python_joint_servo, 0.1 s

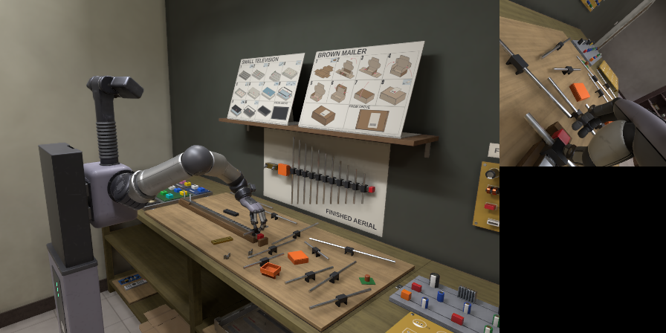R joints 145 54 21 112 -103 -91 132, 440 -369 76, 1 -12 -99, 2 -99 12, 19, tips 13 24 104, 20 55 105, 6 56 106, -8 33 55. Torso joints 681. Base. Camera -332 -1263 572, 62 75 -22, 77 -63 0
arm.servo_j([2.537, 0.944, 0.374, 1.958, -1.805, -1.590, 2.301])
arm.gripper.move(0.019)
arm.move_thumb(0.013, 0.024, 0.104)
arm.move_index(0.020, 0.055, 0.105)
arm.move_middle(0.006, 0.056, 0.106)
arm.move_ring(-0.008, 0.033, 0.055)
torso.move(0.681)
base.move(0.000, 0.000, 0.000)

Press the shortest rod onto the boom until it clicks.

arm.servo_j([2.490, 0.936, 0.368, 1.949, -1.819, -1.559, 2.325])
arm.gripper.move(0.020)
arm.move_thumb(0.013, 0.023, 0.105)
arm.move_middle(0.006, 0.055, 0.105)
arm.move_ring(-0.008, 0.034, 0.055)
